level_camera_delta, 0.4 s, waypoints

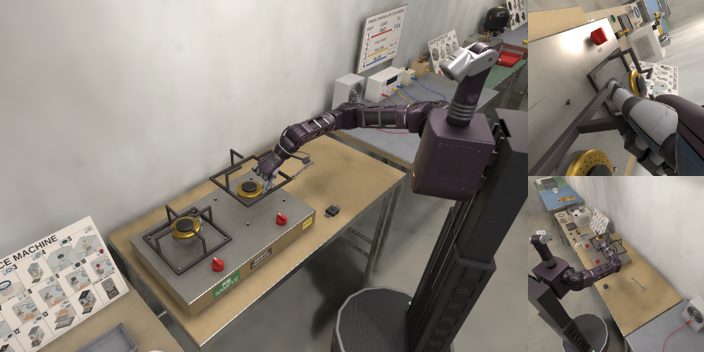R 3 812 1029, -26 93 27, -72 0 -70, 0, tips 55 80 67, 19 39 48, 4 38 47, -10 37 54, -23 48 73. Base. Camera 1030, 0 61 79, 100 0 0

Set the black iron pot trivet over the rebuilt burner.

R493534495502500503500t500501500i500501499m500501499r500500499l498498497 B500500500
